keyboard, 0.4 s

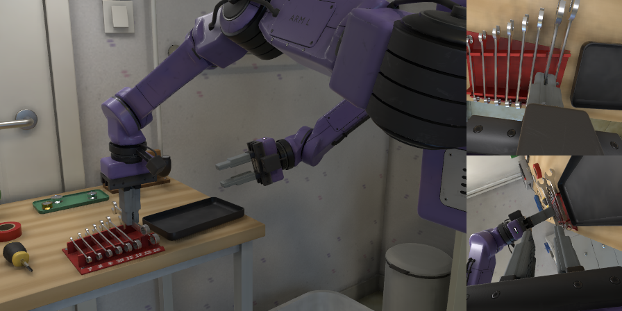R -21 284 953, -92 22 -32, 25 97 -5, 28. L -206 337 852, -5 100 7, 82 0 58, 3. Camera 391, 0 25 97, 100 1 0

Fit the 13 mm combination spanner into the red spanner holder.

L> f4 x3
